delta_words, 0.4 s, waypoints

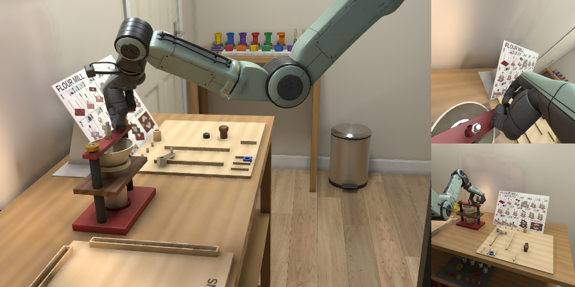R -247 395 1153, 0 100 0, -43 0 90, 0, tips 33 43 126, 25 69 128, 8 54 76, -13 52 67. Base. Camera 582, -1 36 93, 100 3 0

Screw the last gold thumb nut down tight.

R right 6 up 2 cw 7t492502501i500495500m500500501r500499500 B500500500
